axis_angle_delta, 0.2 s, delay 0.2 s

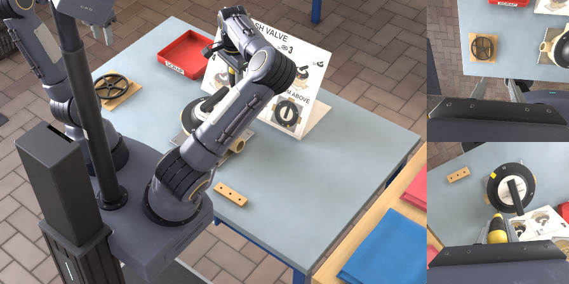R 459 -44 258, 0 0 -100, 28 96 0, 29. L 326 376 308, 0 0 -100, -1 -100 0, 46. Base. Camera -645 -980 1540, 50 47 -73, 65 -76 -5

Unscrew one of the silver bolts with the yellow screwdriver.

right position: 0.0 -0.2 0.1; rotation: 0.00 0.00 -1.00 56.1; gripper: 0.0
left position: 0.0 0.0 0.0
base: 0.0 0.0 0.0
